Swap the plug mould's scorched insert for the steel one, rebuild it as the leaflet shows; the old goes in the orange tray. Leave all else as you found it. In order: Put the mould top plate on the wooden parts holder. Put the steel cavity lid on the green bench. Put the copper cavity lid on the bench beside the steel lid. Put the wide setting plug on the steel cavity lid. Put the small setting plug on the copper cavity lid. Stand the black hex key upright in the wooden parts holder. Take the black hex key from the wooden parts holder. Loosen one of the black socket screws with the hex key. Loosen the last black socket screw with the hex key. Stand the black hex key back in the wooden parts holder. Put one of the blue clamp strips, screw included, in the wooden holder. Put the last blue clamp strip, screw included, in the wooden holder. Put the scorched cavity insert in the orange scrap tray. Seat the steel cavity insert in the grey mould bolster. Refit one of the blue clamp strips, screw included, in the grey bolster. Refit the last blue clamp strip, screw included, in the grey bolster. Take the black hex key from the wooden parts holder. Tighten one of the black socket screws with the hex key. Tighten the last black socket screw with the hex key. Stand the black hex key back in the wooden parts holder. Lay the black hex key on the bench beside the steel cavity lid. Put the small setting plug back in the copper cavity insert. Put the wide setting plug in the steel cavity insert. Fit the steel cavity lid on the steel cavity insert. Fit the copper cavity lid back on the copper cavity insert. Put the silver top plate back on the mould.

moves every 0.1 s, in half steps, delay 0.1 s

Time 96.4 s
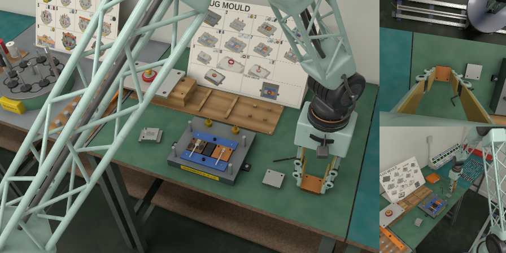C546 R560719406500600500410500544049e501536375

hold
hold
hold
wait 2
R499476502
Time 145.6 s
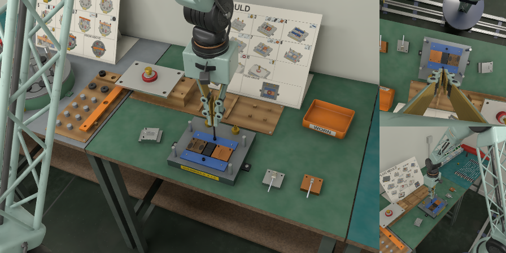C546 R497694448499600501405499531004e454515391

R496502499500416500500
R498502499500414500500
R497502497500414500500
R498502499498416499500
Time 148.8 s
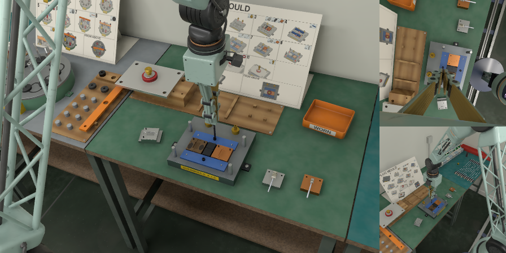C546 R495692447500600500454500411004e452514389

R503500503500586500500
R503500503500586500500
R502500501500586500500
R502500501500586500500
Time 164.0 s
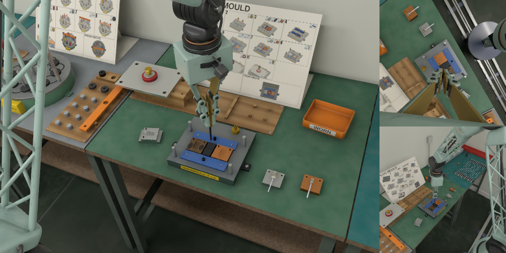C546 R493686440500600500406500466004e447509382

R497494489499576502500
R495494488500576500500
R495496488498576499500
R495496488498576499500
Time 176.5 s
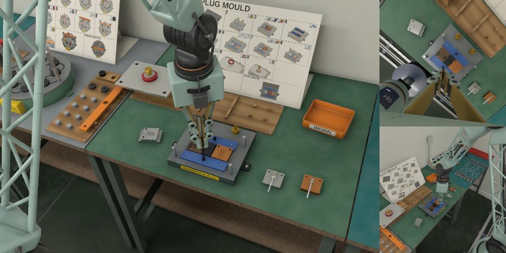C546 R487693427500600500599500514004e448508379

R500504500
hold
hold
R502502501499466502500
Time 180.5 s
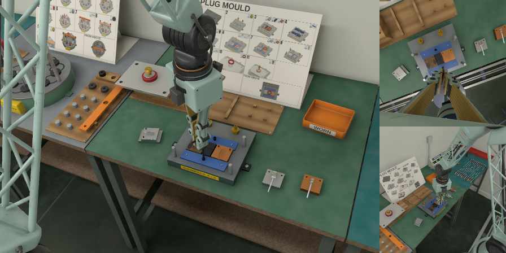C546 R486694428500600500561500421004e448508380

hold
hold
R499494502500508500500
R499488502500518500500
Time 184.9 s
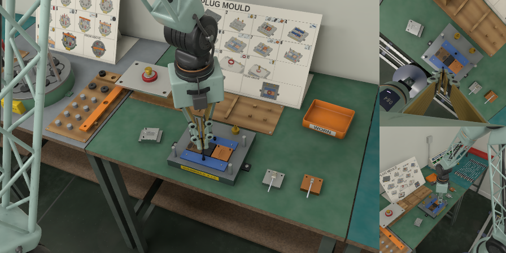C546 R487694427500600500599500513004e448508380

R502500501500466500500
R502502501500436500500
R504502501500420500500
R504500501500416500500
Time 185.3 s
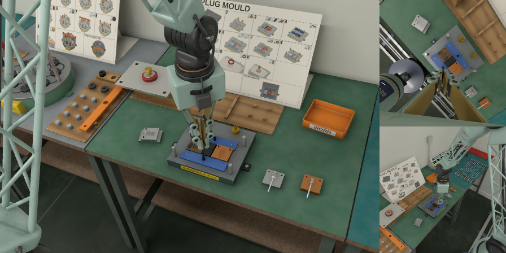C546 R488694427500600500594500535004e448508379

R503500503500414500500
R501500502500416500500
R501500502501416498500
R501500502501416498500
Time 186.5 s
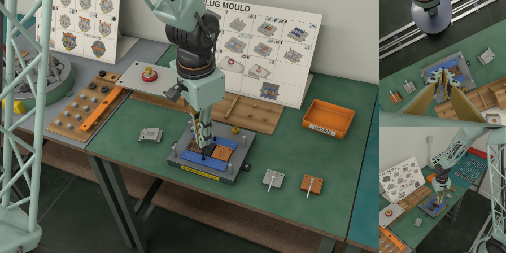C546 R488694429500600500443500582004e449509380

R498500501501414498500
R498500501500414500500
R498500501498412499500
R498500501500412500500
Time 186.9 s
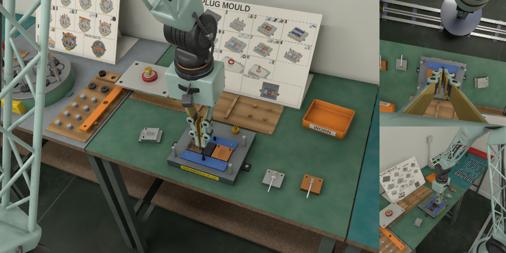C546 R488694429500600500406500534004e448509381

R496500499500414500500
R498500499500414500500
R498500499498416499500
R497500497500416500500
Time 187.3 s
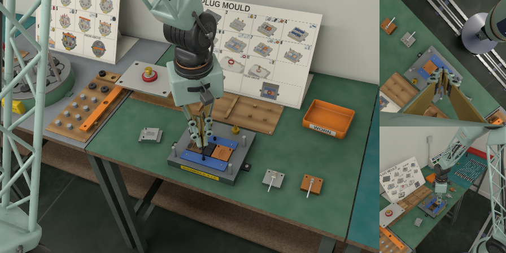C546 R487694430500600500404500472004e448509381

R497500497500416500500
R499500498500414500500
R499500498500416500500
R499500498500416500500
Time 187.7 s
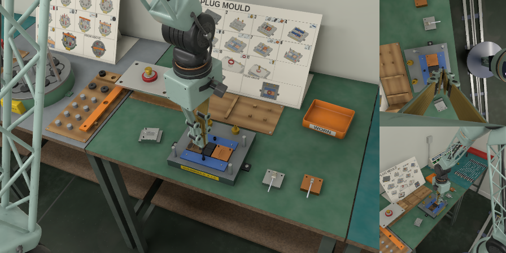C546 R486694429500600500437500422004e447509380

R499500498500416500500
R499500498500416500500
R501500496500416500500
R501502496500414500500
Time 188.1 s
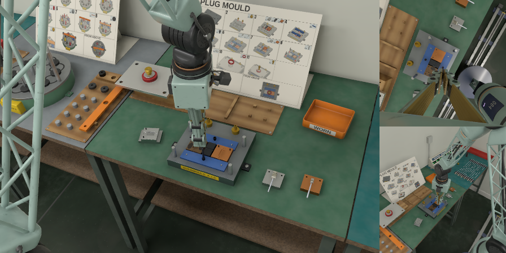C546 R486694428500600500493500400004e447508380

R501500496500416500500
R501500498501416498500
R501502498501430498500
R501502498500462500500
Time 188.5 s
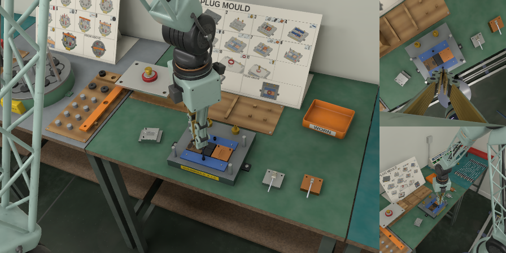C546 R486693428500600500551500414004e447508380

hold
hold
hold
R500494500500508500500
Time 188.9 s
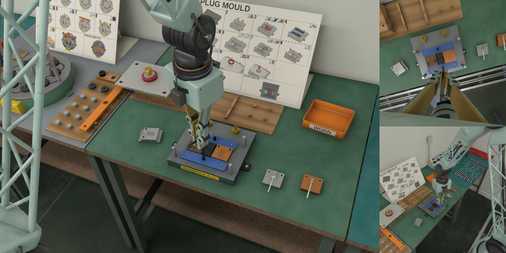C546 R486693428500600500565500424003e447508380

R499488502500518500500
R499488502500544500500
R499494502500568500500
R499498502500580500500
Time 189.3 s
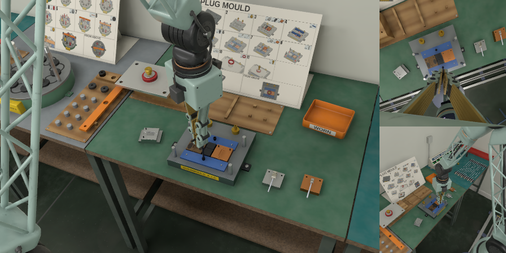C546 R486692428500600500553500415004e446508379

R499500504500582500500
R499500504500582500500
R501500504500584500500
R501500502500584500500
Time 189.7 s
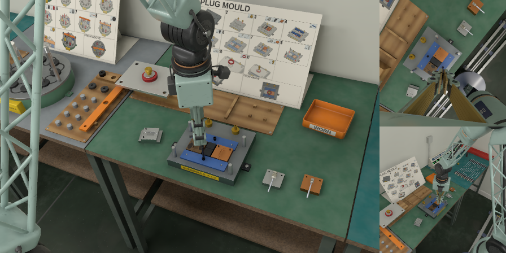C546 R486692428500600500498500400003e446508379

R501500504500586500500
R501500502500586500500
R503500503500586500500
R503500503500586500500
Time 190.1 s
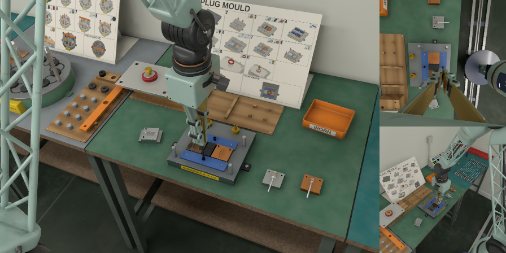C546 R486692429500600500440500420003e446508379

R503500503500586500500
R504500501500586500500
R504500501500586500500
R502500501500586500500
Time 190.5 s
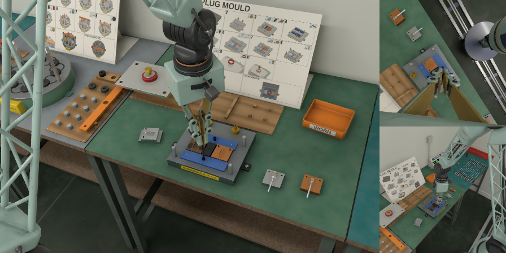C546 R487692429500600500405500469003e447508379

R502500499500586500500
R502500499500586500500
R504500499500588500500
R502500499500588500500
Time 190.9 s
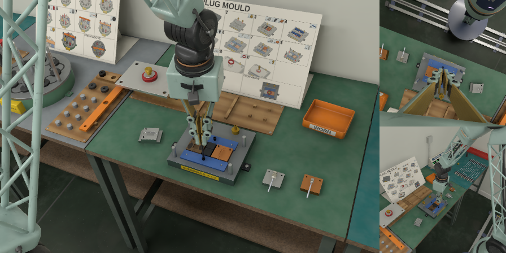C546 R488692429500600500405500531003e447508379

R503500497500586500500
R503498497500586500500
R502500499500586500500
R501500498498586499500
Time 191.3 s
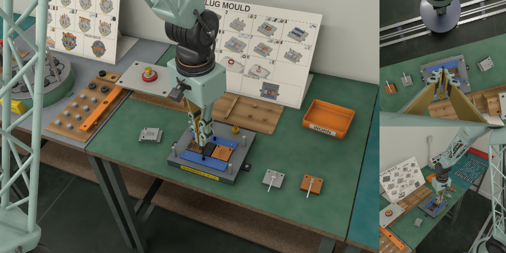C546 R488692429500600500441500581003e447508379

R501500496498586499500
R499500496500588500500
R499500496500588500500
R499500498500588500500
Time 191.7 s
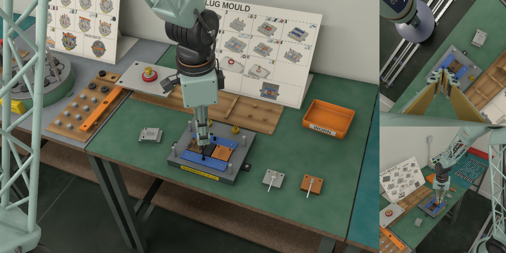C546 R488692428500600500499500600003e447508379

R499498498500586500500
R499500498500586500500
R499500498500586500500
R499500498500586500500
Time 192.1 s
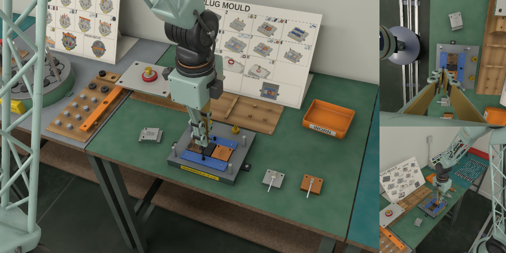C546 R488692428500600500558500582003e447508378

R497500497500586500500
R496502499500584500500
R496504499500576500500
R498508499500546500500
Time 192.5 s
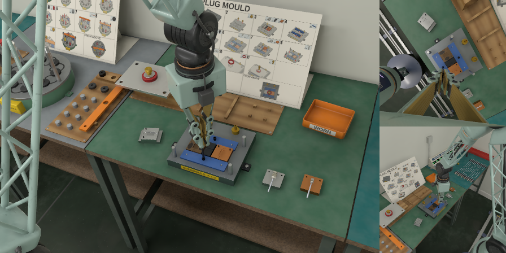C546 R488692427500600500594500533003e447508378

R500512500500516500500
R500510500500502500500
hold
hold
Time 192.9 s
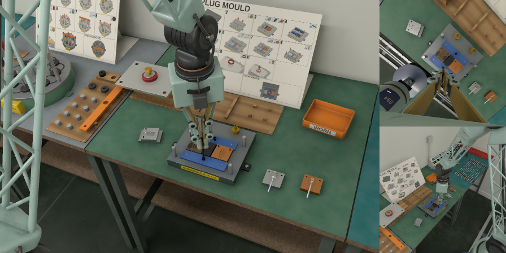C546 R488693427500600500599500513004e448508379

R500500500500466500500
R502500501500432500500
R504500501500416500500
R503500503500416500500
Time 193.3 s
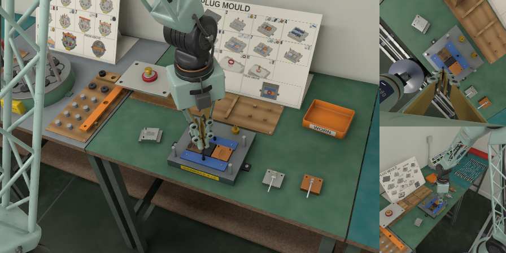C546 R488693427500600500593500536004e448508379

R503500503498416499500
R501500502498416499500
R501502502500416500500
R501502502502416501500
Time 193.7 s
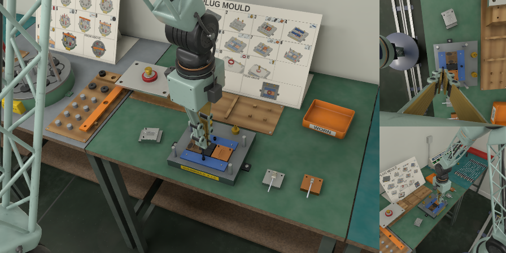C546 R488693428500600499557500582004e448509380

R501500502500416500500
R501500502500416500500
R499500502500416500500
R499500502500416500500
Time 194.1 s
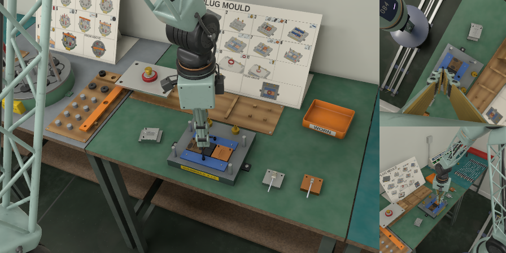C546 R488693428500600500499500600004e449509380

R499500504501414498500
R499500504500412500500
R499500504500412500500
R497500503500414500500
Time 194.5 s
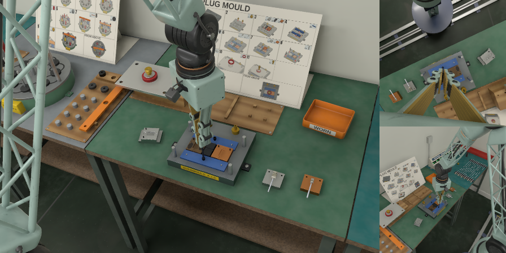C546 R488693429500600500442500581004e448509380

R498500501501414498500
R498500501501414498500
R498500501500416500500
R498500501500416500500
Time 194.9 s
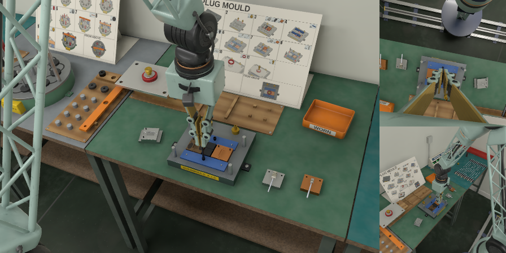C546 R488693429500600500405500532004e448509381

R498500499500414500500
R498500499500414500500
R496500499502416499500
R496500499501416498500
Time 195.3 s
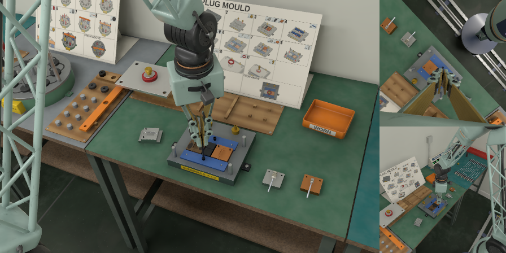C546 R487693429500600500404500472004e448509381

R498500499500416500500
R499500498500416500500
R499500498502416501500
R499500498501416498500
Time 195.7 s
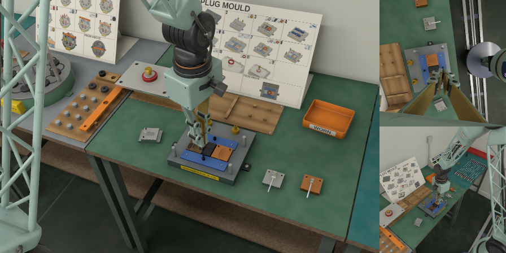C546 R486693429500600500437500422004e447509380

R499500498498414499500
R501500498498414499500
R501500496502416501500
R501500496502416499500
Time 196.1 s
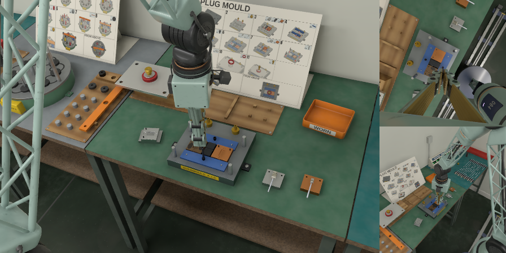C546 R486693429500600499493499400004e447508380

R501500496501416498500
R501502498499416498500
R502502499498430499500
R502502501500462500500
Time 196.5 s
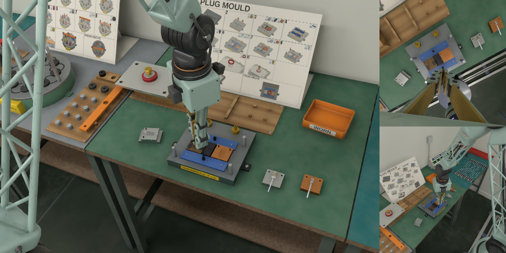C546 R486693428500600500551500414004e447508380

hold
hold
R500502500
R500498500500504500500
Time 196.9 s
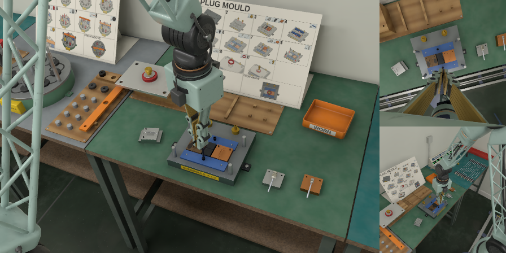C546 R486693428500600500565500424003e447508379

R500492500500510500500
R499488502500528500500
R499490502500556500500
R497496503500576500500
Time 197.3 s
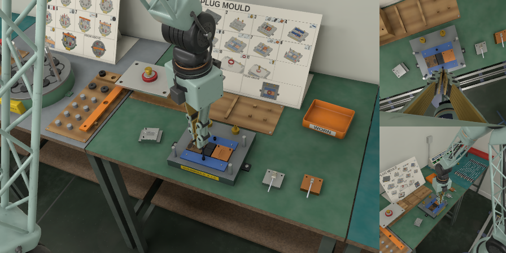C546 R486692428500600500558500419004e447508379

R499500504500584500500
R499500504500586500500
R501500502500586500500
R501498502500586500500
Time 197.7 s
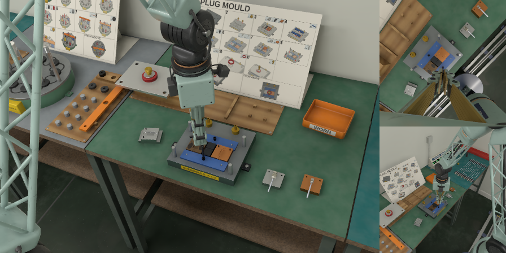C546 R486692428500600500505500400003e446507379

R501500502500584500500
R501500502500584500500
R503500505500586500500
R503500503500586500500
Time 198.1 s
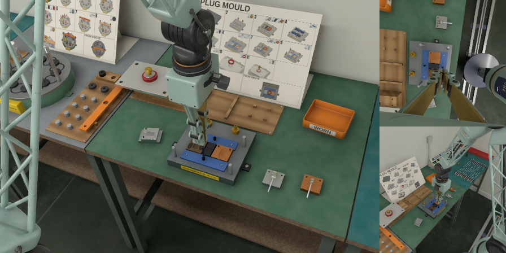C546 R486692429500600500446500416003e446508379

R503500503500586500500
R504500501500586500500
R504500501500586500500
R502500501500586500500
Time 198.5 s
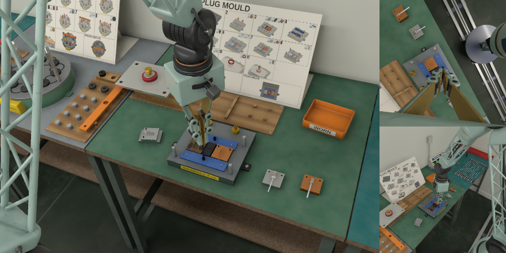C546 R487691429500600500407500463003e447508379

R502500501500586500500
R502500499500586500500
R504500499500586500500
R502500499500586500500
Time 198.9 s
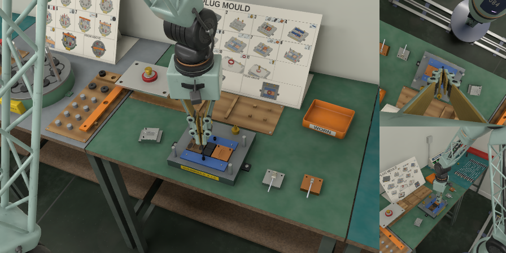C546 R488691429500600500403500524003e447508379

R502500499500586500500
R503500497500586500500
R503500497500586500500
R501500498500586500500
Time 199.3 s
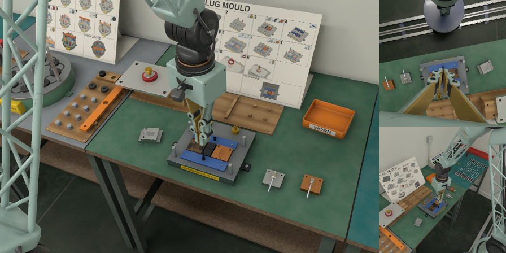C546 R488692429500600500435500576003e447508379

R501500498500586500500
R501500496500586500500
R501500496500586500500
R499502498500586500500
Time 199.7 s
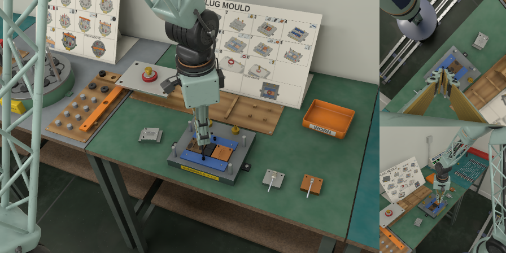C546 R488692428500600500491500600003e447508379

R499504498500570500500
R499510498500538500500
R501510498
R500508500
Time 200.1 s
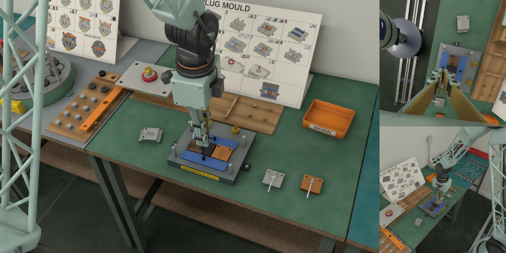C546 R488692428500600500538500593003e448508379

hold
hold
R499500502500468500500
R501500502500434500500
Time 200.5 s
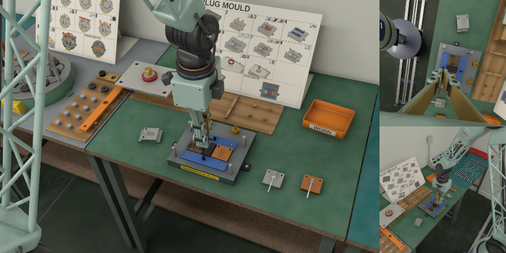C546 R488693428500600500538500592003e448508380

R501500502500416500500
R501500502500414500500
R499500504501414498500
R499500504499414498500
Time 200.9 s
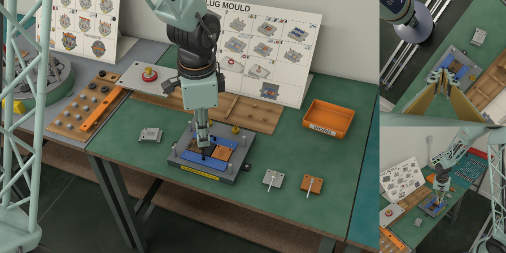C546 R488693428499600500486499599004e449509380

R499500504498412499500
R499500502500412500500
R498500501502412501500
R498500501502414499500
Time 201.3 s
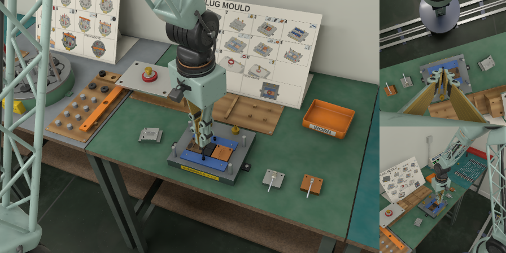C546 R488693429499600499430500572004e448509381

R498500501498414499500
R498502501498412499500
R496502501500412500500
R496500499502414499500
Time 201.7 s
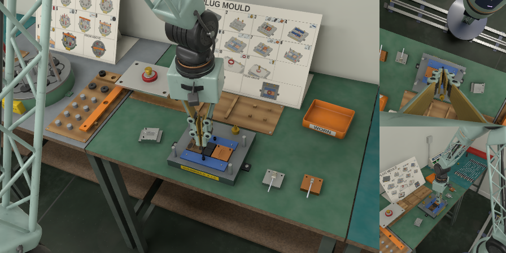C546 R488693430499600499402500517004e448509381

R498502499500416500500
R498500499500416500500
R498500499500416500500
R498500499501416498500
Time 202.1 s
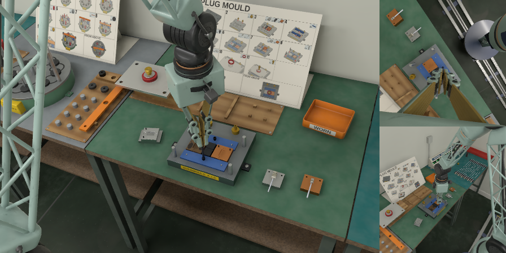C546 R487693429500600500410500457004e448509380

R499500498500416500500
R499500498500416500500
R499502498500416500500
R499502498501416498500
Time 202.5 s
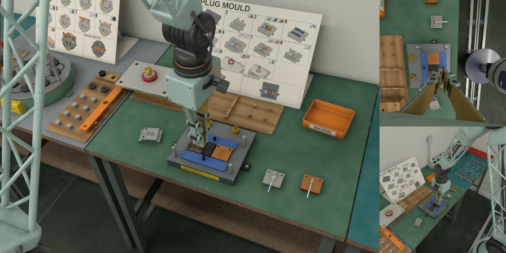C546 R486693429499600500450499413004e447508380

R499502498501414498500
R501500496500416500500
R501500496500416500500
R501502496500416500500
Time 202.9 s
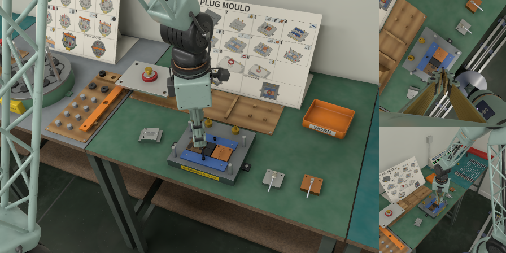C546 R486693428500600500509500400004e447508380

R501502496500414500500
R501502498500430500500
R500502500500462500500
R500502500
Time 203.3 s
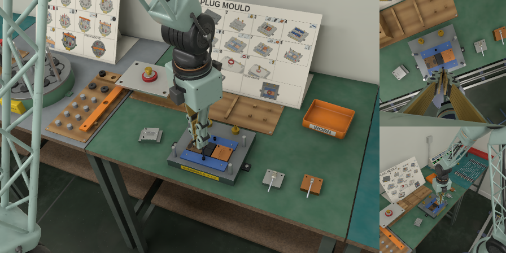C546 R486693428500600500561500421003e447508379

hold
hold
R499484504500512500500
R496470514500526500500
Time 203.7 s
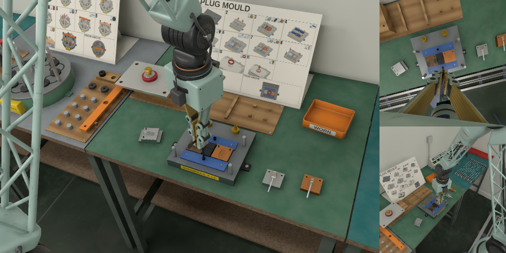C546 R486693428500600500565500424003e447508379

R493464533500546500500
R490474553500562500500
R488484565499570502500
R487490569500570500500
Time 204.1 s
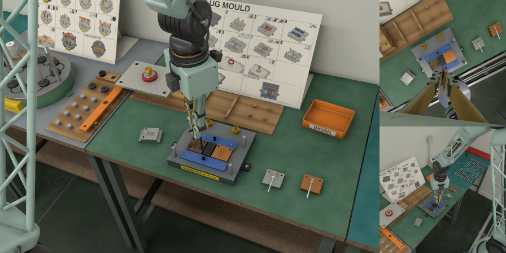C546 R485687434500600500540500408003e443507379

R487492569502570501500
R485492569504570501500
R487492569504572501500
R487494569502572501500
